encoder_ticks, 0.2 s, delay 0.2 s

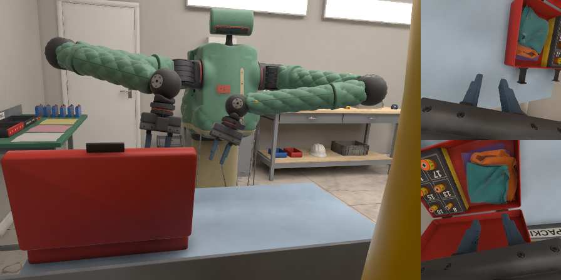R joints 107 62 -112 111 -98 80 47, 754 -399 251, 16 -13 -98, -2 99 -14, 40. L joints 89 21 -100 123 62 -64 104, 573 -173 184, 23 -39 -89, -13 -92 36, 32. Torso joints 759. Base. Camera 1623 -450 504, -95 23 -22, 22 97 4
3263,2754,777,3313,933,2961,2588,40,3056,2284,911,3449,2758,1325,3236,32,759,0,0,2048

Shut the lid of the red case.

3302,2757,792,3267,1018,2986,2351,40,3057,2285,912,3449,2759,1325,3236,32,758,0,0,2048
